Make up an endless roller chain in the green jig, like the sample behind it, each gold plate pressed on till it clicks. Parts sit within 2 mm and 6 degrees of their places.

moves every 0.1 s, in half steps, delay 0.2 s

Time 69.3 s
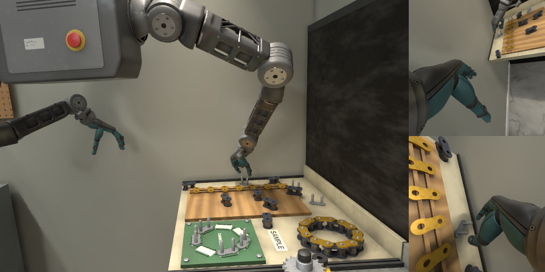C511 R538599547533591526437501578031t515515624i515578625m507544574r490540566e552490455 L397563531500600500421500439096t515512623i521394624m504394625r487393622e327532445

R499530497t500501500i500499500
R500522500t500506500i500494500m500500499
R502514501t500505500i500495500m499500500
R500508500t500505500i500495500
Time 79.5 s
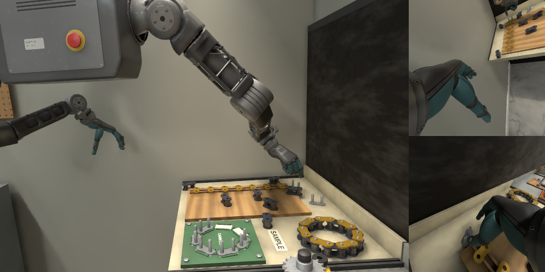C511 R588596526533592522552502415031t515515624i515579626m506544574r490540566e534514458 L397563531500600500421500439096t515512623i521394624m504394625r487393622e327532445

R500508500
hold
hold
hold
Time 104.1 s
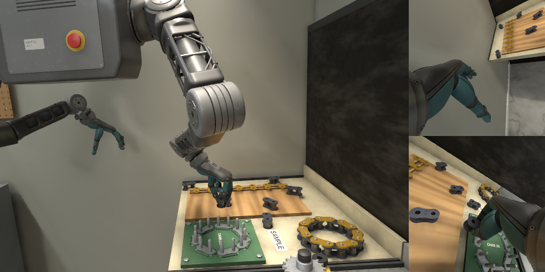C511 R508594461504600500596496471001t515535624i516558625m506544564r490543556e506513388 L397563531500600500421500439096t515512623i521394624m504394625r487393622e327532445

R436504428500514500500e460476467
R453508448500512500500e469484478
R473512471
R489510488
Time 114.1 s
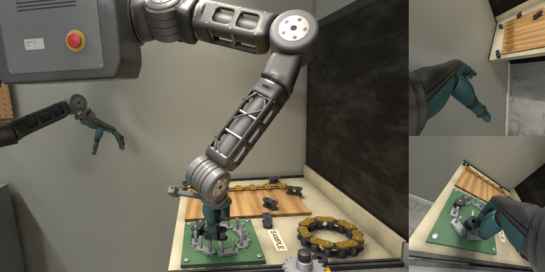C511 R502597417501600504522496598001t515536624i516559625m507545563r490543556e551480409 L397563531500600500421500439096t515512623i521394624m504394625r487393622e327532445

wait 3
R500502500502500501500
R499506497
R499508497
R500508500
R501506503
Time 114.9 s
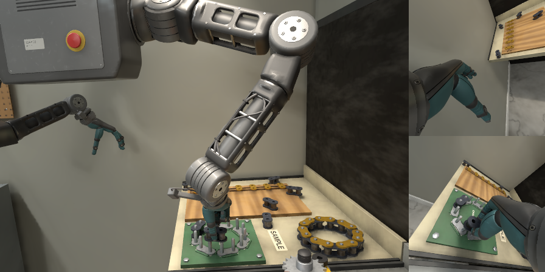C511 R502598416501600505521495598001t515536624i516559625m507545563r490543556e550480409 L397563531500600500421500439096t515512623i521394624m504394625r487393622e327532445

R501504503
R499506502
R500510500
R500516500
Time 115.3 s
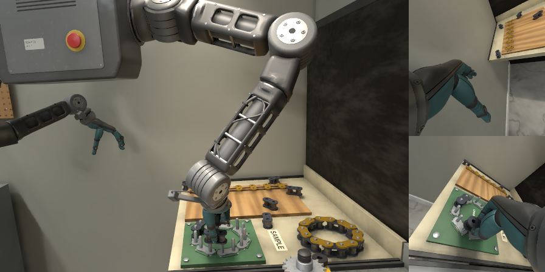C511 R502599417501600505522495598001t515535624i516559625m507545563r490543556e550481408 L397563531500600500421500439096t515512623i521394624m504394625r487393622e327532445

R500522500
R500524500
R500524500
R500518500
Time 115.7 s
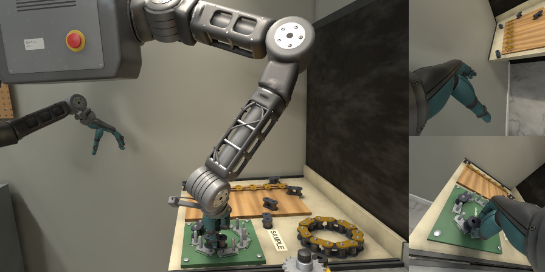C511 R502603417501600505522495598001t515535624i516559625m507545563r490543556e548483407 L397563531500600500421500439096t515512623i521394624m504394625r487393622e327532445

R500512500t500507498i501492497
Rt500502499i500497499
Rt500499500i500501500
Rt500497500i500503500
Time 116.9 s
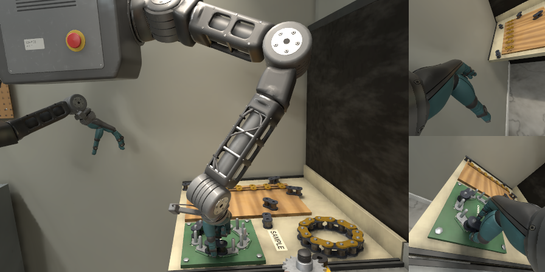C511 R502606417501600505522495598020t515522624i515571625m506543571r490541563e547486406 L397563531500600500421500439096t515512623i521394624m504394625r487393622e327532445

R509446511500502500500
R522456530500510500500m500501502
R539476550500516500500
R555492572500524500500
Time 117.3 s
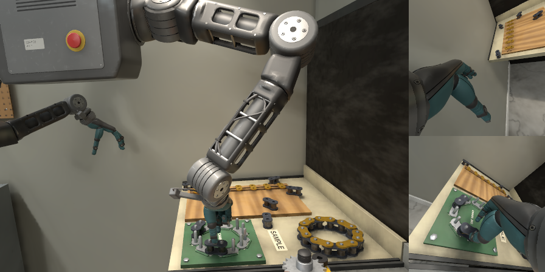C511 R504597418501600505523495597019t515522624i515571626m506543573r490540566e551480409 L397563531500600500421500439096t515512623i521394624m504394625r487393622e327532445

R569498588500528500500
R575500596502532501500
R578500599502532501500
R576500599500532500500
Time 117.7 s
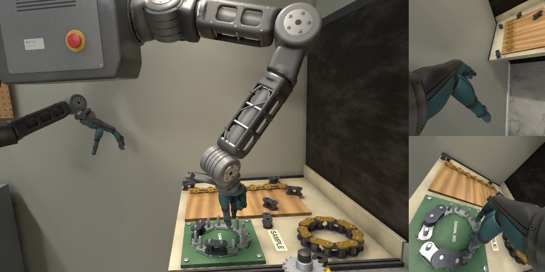C511 R517595435502600504540495591020t515522624i515571626m506543574r490540566e555474418 L397563531500600500421500439096t515512623i521394624m504394625r487393622e327532445

R578498599500532500500
R578498599500534500500
R579500598500534500500
R575500594501532498500
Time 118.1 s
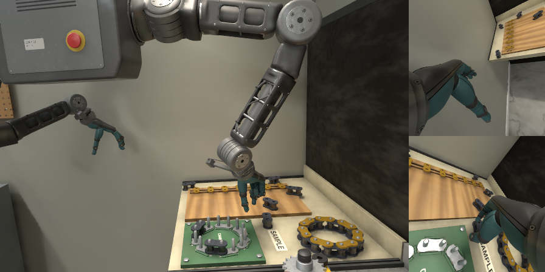C511 R533595456502600504561496579020t515522624i515571626m506543574r490540566e558469426 L397563531500600500421500439096t515512623i521394624m504394625r487393622e327532445

R571500589501528498500
R555506572500524500500
R540510552500518500500
R521512527500510500500
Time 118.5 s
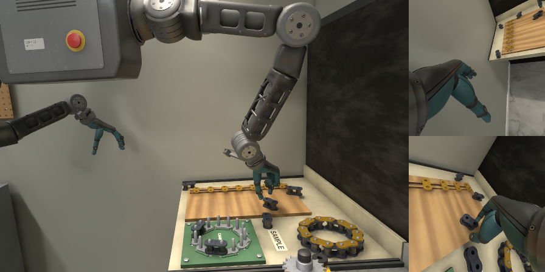C511 R549595476503600504578495563020t515522624i515571626m506543574r490540566e559468429 L397563531500600500421500439096t515512623i521394624m504394625r487393622e327532445

R509510511
R504506501
hold
R500500500
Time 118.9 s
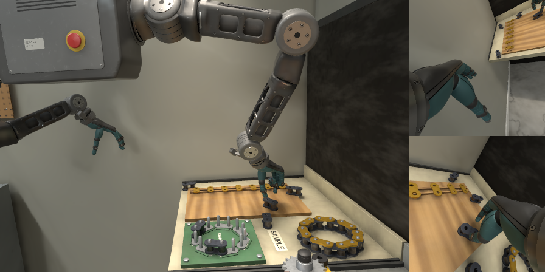C511 R553597482503600504581496558020t515522624i515571626m506543574r490540566e558472429 L397563531500600500421500439096t515512623i521394624m504394625r487393622e327532445

hold
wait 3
R498512499498502499500
R498524499
R498532499
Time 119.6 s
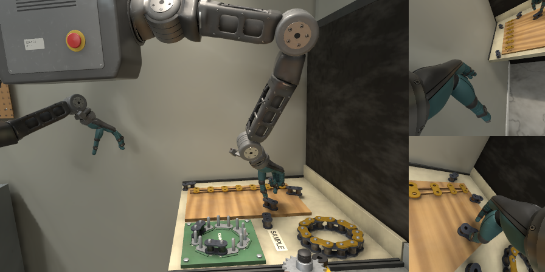C511 R553598482503600504581495558020t515522624i515571626m506543574r490540566e558472428 L397563531500600500421500439096t515512623i521394624m504394625r487393622e327532445

R501532498
R501532498
R498528499t500501500i500499500
R497518501t501506499i501494499m500500499
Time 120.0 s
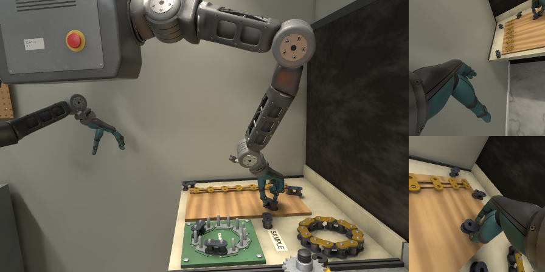C511 R553604482503600503582496557020t515522624i515571626m506543574r490540566e556479426 L397563531500600500421500439096t515512623i521394624m504394625r487393622e327532445

R500510500t500505500i500495500m499500500
Rt500512500i501488500m499500500
Rt500501500i500499500m500500501
R502502501t501508498i501493498m501500498r500500499
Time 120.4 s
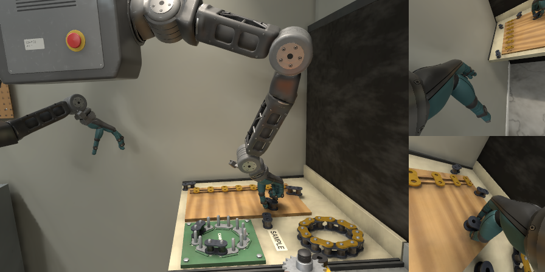C511 R553608482503600503582496557013t515527624i515567625m506543574r490540566e554483424 L397563531500600500421500439096t515512623i521394624m504394625r487393622e327532445

Rt500507498i500494498m501500497r500500497
hold
R500498500t500506499m500500497r500500497
R501490498t501506499i501495499m500500497r500500497
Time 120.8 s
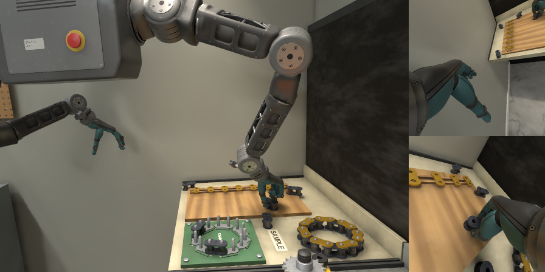C511 R553608482503600503582496557003t515533623i516559624m507543572r490541564e554484424 L397563531500600500421500439096t515512623i521394624m504394625r487393622e327532445

R501476498t501507498i501494498m500500497
R500452500t501508498i501492498m500500497r500500497
R497438497500496500500t501509497i502490497m500500497
R491446482500484500500m500500497r500501497
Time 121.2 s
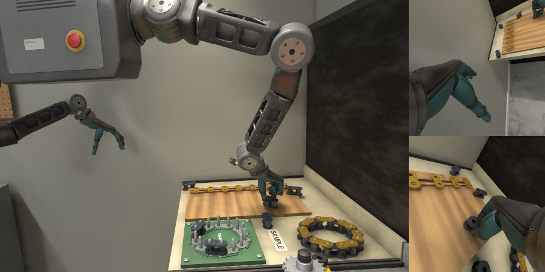C511 R553604481503600503582496557001t515535623i516559624m507544569r490541560e555481425 L397563531500600500421500439096t515512623i521394624m504394625r487393622e327532445

R480466464500472500500t501510497m500500497
R467484446498458499500
R459496431498448499500m500501498r500501499
R453500421499440502500
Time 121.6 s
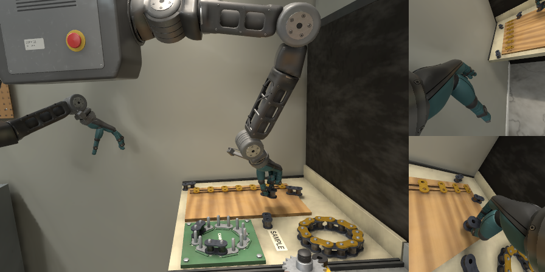C511 R550594476503600503572495569001t515535623i517558625m507544565r490541557e559467430 L397563531500600500421500439096t515512623i521394624m504394625r487393622e327532445

R452500418499438502500
R452500418500436500500r499501499
R452500418500436500500
R450500418499436502500
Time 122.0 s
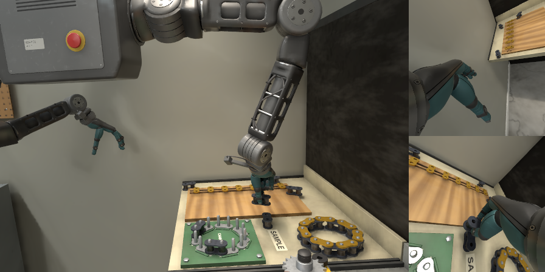C511 R540594459502600504536496593001t515535623i517558625m507545563r490542557e560462431 L397563531500600500421500439096t515512623i521394624m504394625r487393622e327532445

R452500418499436502500
R450500418500436500500
R450498418500436500500
R453498423500438500500
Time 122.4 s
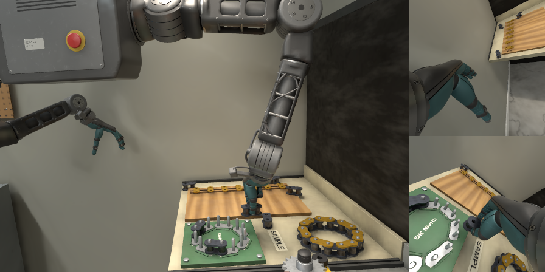C511 R529594441500600504489496599001t515535623i517558625m507545563r489543556e560463430 L397563531500600500421500439096t515512623i521394624m504394625r487393622e327532445

R457500428500442500500
R466504441499454502500
R474508456497466501500
R486510477500480500500
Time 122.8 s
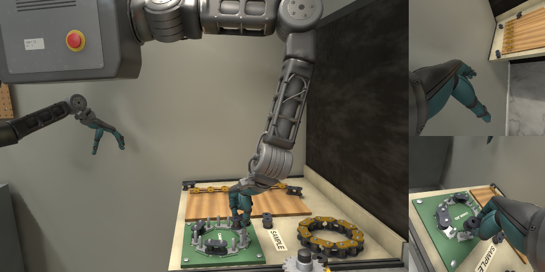C511 R520595425499600504447496585001t515535623i517558625m507545563r489543556e559464427 L397563531500600500421500439096t515512623i521394624m504394625r487393622e327532445

R495510490500492500500
hold
Rt502509497
hold
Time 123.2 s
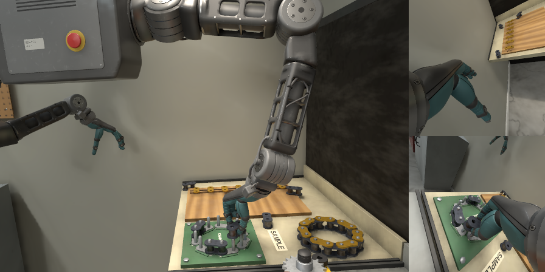C511 R517597420498600504437496577001t515535623i517558625m507545563r489543556e558467425 L397563531500600500421500439096t515512623i521394624m504394625r487393622e327532445

hold
hold
hold
R500500500
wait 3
R503502499502502501500
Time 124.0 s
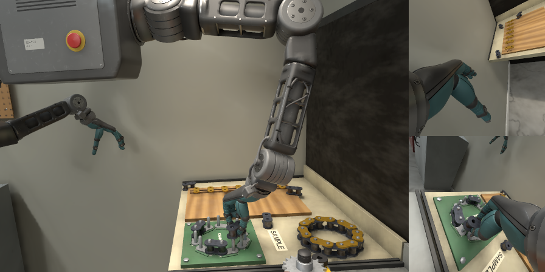C511 R517597420498600504437496578001t515535623i517558625m507545563r489543556e558467425 L397563531500600500421500439096t515512623i521394624m504394625r487393622e327532445

R503506499504506501500
R503508499
R500508500
R499506502
R499504502
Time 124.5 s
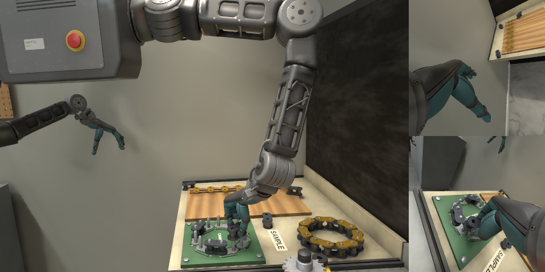C511 R517598420498600505439494579001t515535623i517558625m507545563r489543556e558468423 L397563531500600500421500439096t515512623i521394624m504394625r487393622e327532445

R499506502
R500510500
R500516500t503509497
R500522500
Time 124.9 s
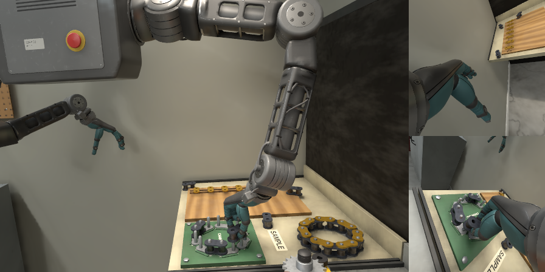C511 R517599420498600505439494579001t515535623i517558625m507545563r489543556e558469422 L397563531500600500421500439096t515512623i521394624m504394625r487393622e327532445

R500524500
R500524500
R500518500
R500512500t501507498i500493497
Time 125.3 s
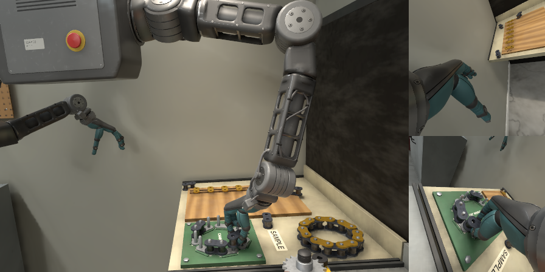C511 R517604420498600505439494579002t516535623i517558625m507545563r489543556e556473420 L397563531500600500421500439096t515512623i521394624m504394625r487393622e327532445

Rt501503499i500498499
R500502500t500499500i500501500
Rt500496500i500503500
Rt500494500i500505500
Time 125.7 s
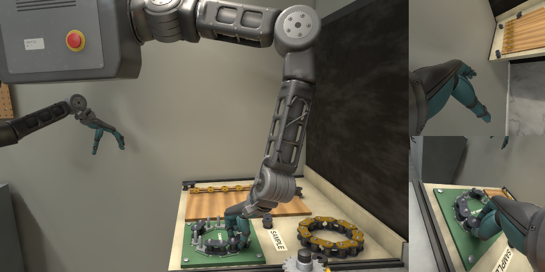C511 R517607420498600505439494579002t516535623i516558624m507545563r489543556e555475418 L397563531500600500421500439096t515512623i521394624m504394625r487393622e327532445

Rt499488501i499511501m500500502r500498504
Rt499488501i499509501m500498507r500499505
Rt499493501m499499509r501499505
Rt500499501r501499506
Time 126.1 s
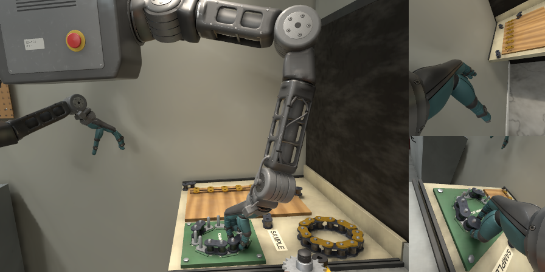C511 R517607420498600505439494579011t516529623i516565625m507545564r489543557e555475418 L397563531500600500421500439096t515512623i521394624m504394625r487393622e327532445

Rm500501504
Rt500501500r500499504
Rm500500502
hold
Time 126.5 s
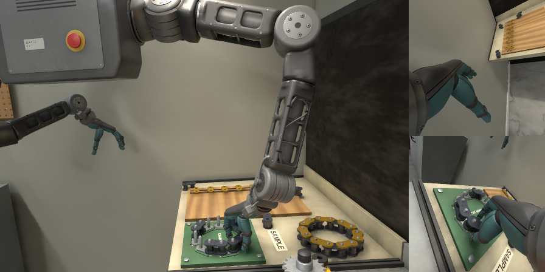C511 R517607420498600505439494579019t515522625i516570625m506543572r490541564e555475418 L397563531500600500421500439096t515512623i521394624m504394625r487393622e327532445

hold
R500488500
R500472500t500494500i500506500
R499452502t500483500i500517500
R498440508500504500500i499516500
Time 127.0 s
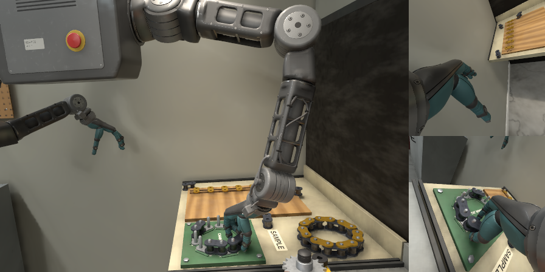C511 R517606420498600505439494579019t515523624i516570625m506543574r490540566e556474419 L397563531500600500421500439096t515512623i521394624m504394625r487393622e327532445

R492450525500512500500
R483470547500522500500
R474488576500536500500i500501500
R467498599501546498500
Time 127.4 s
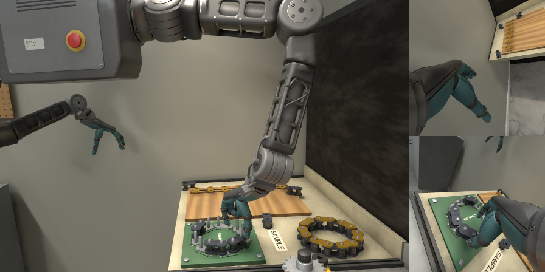C511 R517595423498600505442495582043t515507624i515587626m506543574r490540566e559466425 L397563531500600500421500439096t515512623i521394624m504394625r487393622e327532445

R463500612498552499500
R462500616498556499500
R461500618500558500500
R460502617500556500500
